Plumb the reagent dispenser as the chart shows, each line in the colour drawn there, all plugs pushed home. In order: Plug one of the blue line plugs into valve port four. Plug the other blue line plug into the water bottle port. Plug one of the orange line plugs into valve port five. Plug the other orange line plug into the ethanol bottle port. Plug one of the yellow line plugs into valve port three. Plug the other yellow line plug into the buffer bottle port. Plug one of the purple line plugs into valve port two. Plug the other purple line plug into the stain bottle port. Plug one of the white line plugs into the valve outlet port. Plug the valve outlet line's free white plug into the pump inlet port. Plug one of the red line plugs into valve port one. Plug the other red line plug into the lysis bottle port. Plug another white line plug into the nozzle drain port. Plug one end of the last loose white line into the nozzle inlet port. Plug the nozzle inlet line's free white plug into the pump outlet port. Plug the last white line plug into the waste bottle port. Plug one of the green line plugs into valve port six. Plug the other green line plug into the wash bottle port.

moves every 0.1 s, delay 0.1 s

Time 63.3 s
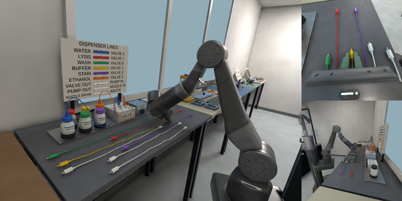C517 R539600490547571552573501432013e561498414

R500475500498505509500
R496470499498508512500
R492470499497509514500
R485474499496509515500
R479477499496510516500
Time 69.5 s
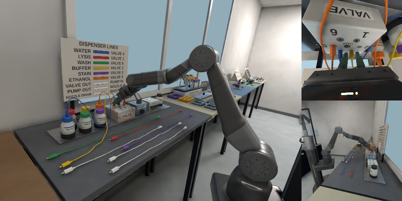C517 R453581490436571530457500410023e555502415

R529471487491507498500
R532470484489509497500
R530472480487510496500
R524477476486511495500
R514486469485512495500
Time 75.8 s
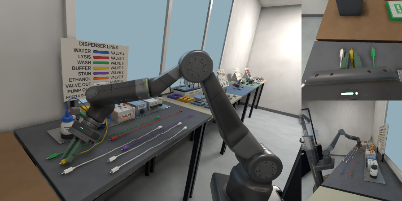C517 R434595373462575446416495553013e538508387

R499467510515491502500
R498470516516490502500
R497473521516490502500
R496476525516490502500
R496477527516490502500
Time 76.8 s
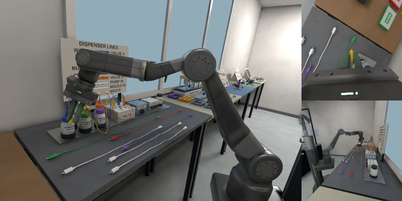C517 R430568397471594484404472508013e538508386

R495478528516490502500
R495477528516490502500
R496477527516490502500
R496479528516490502500
R496481529516490502500
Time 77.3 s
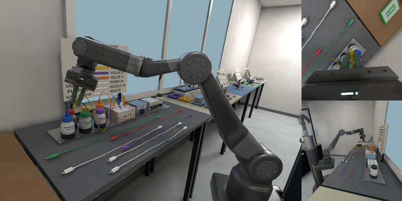C517 R428558410470595504406471484013e536510386

R497485531516490502500
R497490532516490503500
R497495533516489503500
R498499535517489502500
R498501536517490502500
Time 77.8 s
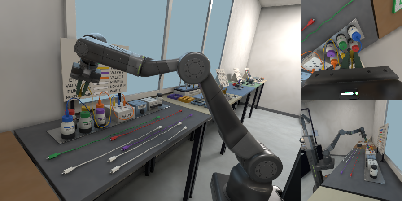C517 R426553429464589528413478455013e536510389

R498502536516490502500
R498502535516490502500
R498504534516490502500
R497509530515490502500
R496516524514491502500
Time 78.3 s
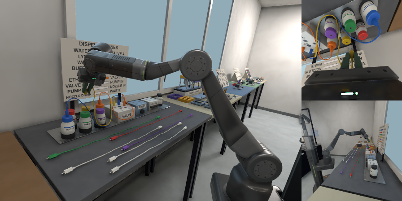C517 R425556448455578544424493436013e539508393

R495524517511493502500
R495530512508495502500
R494527509
R494520506502499500500
R496511504
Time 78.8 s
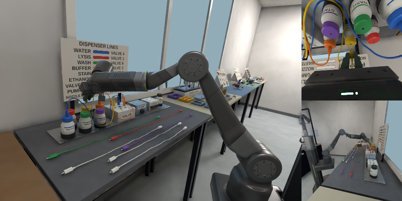C517 R422569454450571550429500429013e536511396

R498505503
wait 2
R501499500
hold
R501500500
R501501500
R501503501
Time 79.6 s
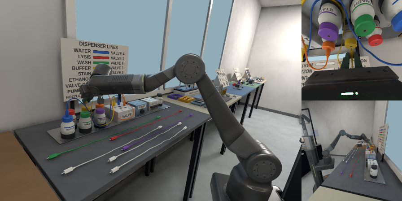C517 R421571455450571550429500429013e535512396

R501506501
R501509501
R500511500499500500500
R500513500499500499500
R500514500498500498500
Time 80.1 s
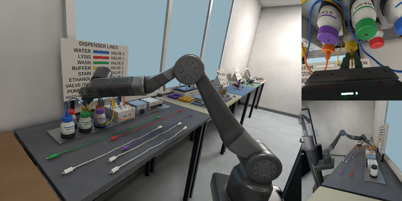C517 R421574456450570550429500429013e535513397

R500516500
hold
hold
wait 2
R500506500499500499500
R500502500500500500510
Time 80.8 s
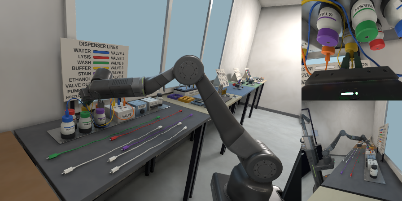C517 R421575456450571550429500429013e534513397

R500501500
hold
hold
hold
hold
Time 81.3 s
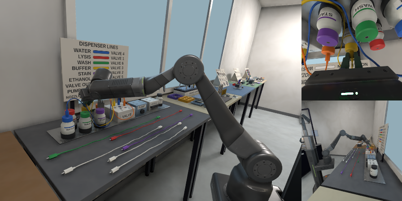C517 R421575456450570550429500429017e534513397

hold
hold
R502497499
R504495497
R508491494500499499500
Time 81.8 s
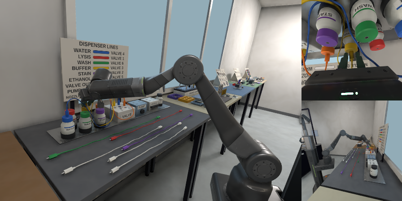C517 R421575455450571550429500429023e535512396

R514483488500498497500
R520476482501497496500
R525470477501495493500
R529468476501493491500
R534472482500492489500
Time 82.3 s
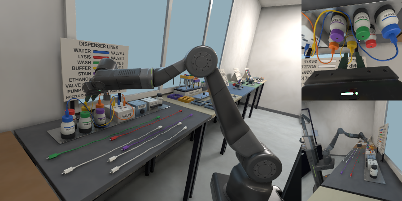C517 R432562445453575547435508424023e545503391

R538480491500491487500
R542490504501491486500
R545498516501490486500
R547503523501490486500
R548505526501490486500
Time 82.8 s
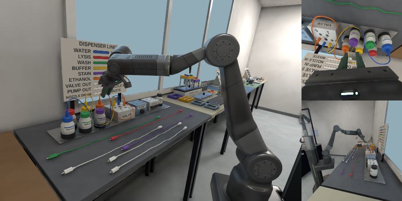C517 R454558448465584541454522414023e559494392

R549506527501491486500
R549506527501491486500
R548506526501490486500
R548505526501490486500
R549505526501490486500
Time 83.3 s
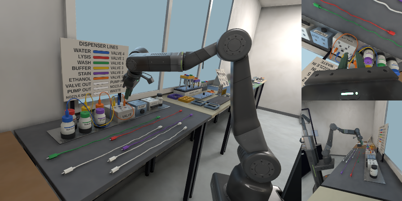C517 R477561460479591537475531408023e568490396

R548506526501490486500
R548506526501491486500
R548506527501491486500
R548506527501490486500
R547507527501490486500
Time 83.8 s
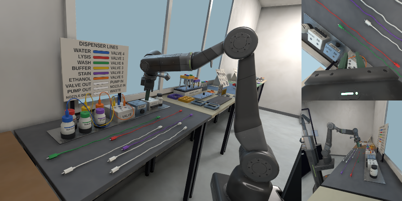C517 R506565475497594535503535406023e577487400

R546509527502490486500
R546511528502490486500
R545511529501490486500
R544511530501491486500
R544512529502491486500
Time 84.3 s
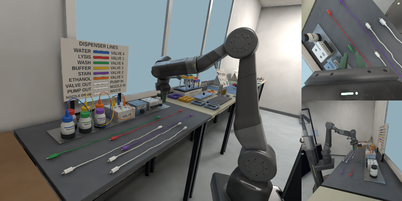C517 R530571490515592537529532410023e581487405

R544512529502490486500
R544512529501490486500
R544512529501490486500
R544512529502490487500
R545512529502490487500
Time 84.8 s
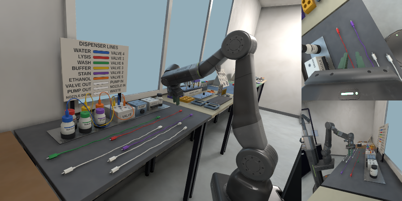C517 R554578506530586542552523418023e583489412

R544512529502490486500
R543512529502490486500
R540515527501490486500
R535518524501491487500
R526522519502492489500
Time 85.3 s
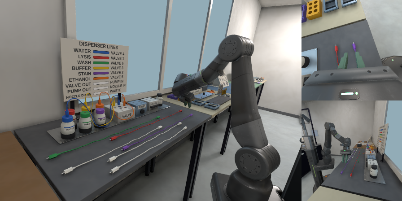C517 R577586520542576550570508429023e584492422

R517523513502493491500
R509519507501495493500
R505513504500497496500
R502507501500498498500
hold
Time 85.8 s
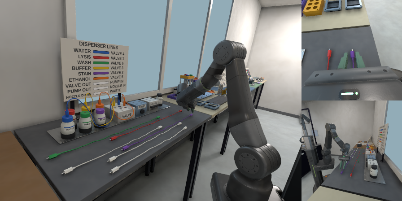C517 R582595525545571554576500435023e583495428

hold
hold
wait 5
R501503500
R503508501
R504514503
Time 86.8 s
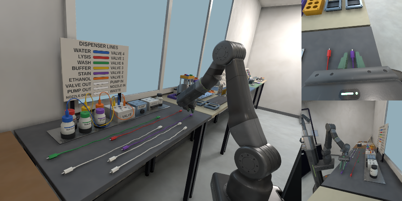C517 R582596525545571554577500436023e583496430

R504516503
R503513502
R502507500
hold
R501500499
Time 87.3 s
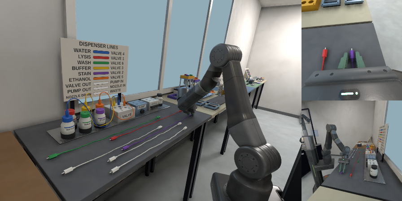C517 R583602526545571554577500436023e582498434

R501499499501500500476
hold
hold
hold
hold
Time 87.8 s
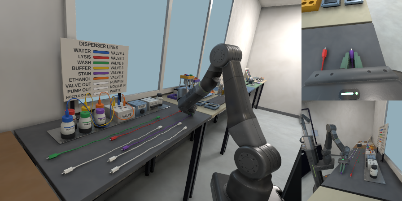C517 R584602526545571555577500436013e582498434

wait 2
R500495499499501501500
R500489499499501502500
R498478498498502505500
R496470497497504508500
R487466493495506511500
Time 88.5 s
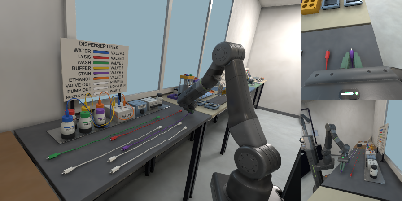C517 R583594526542575551574504433013e584495429

R477468488494507513500
R465474482493508515500
R458480478492508516500
R454483476492508516500
R453484476493508517500
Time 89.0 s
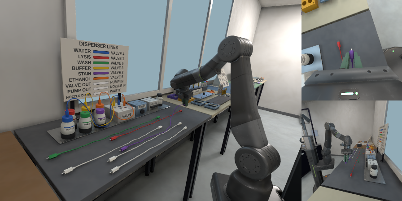C517 R564581517525590536561514422013e584491420

R453484476493508517500
R454484476492508516500
R454484476492508516500
R454484476493509517500
R454484476493509517500
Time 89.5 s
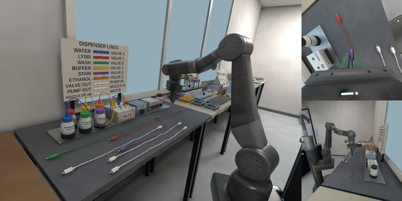C517 R538573506501597523543520412013e582490415

R454484476492508517500
R454484477492508517500
R454484477493508516500
R454484476493508516500
R454485476493509517500
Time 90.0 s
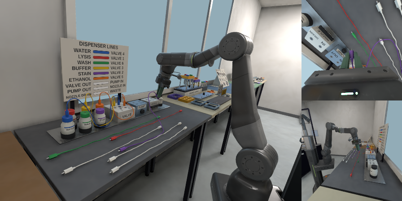C517 R515565495476596513526519405013e580490413

R454488477492509517500
R453492478493508517500
R452499480493508517500
R452506482493508517500
R453514486493508516500
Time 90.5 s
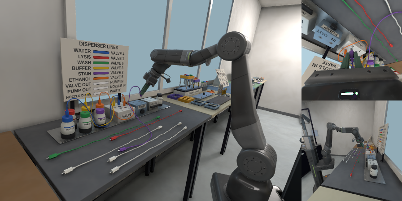C517 R486562484447584507504510401013e576490411

R455519488494508515500
R460524492495507513500
R464525496496505510500
R468523500497503507500
R470519501498502505500
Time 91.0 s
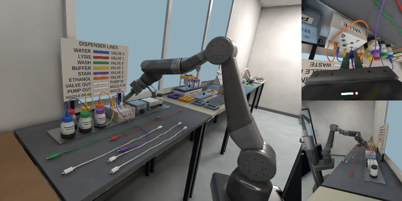C517 R466573481432573506493502400013e568494414

R475512501
R480505501500501501500
R487501501
R492501500
hold
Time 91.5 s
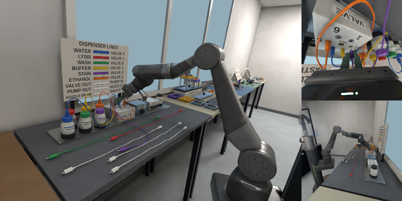C517 R455578482430571507491500400013e559501418

hold
hold
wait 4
R502501499
R502503499
R502506499
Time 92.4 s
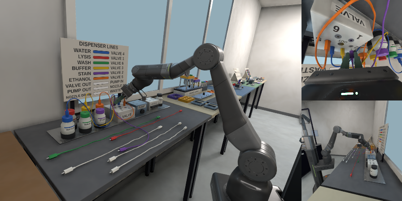C517 R455578482430571507491500400013e558501418

R502508499
R501510500500500499500
R501512499500500498500
R500513499500500497500
R500515499
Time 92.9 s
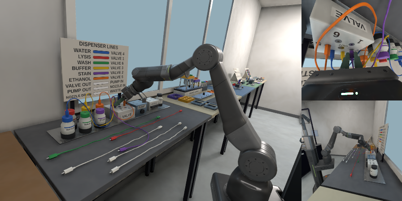C517 R455581482429570507491501400013e557501419

hold
hold
hold
R501506499499500498500
R501502499499500500510
R501501499
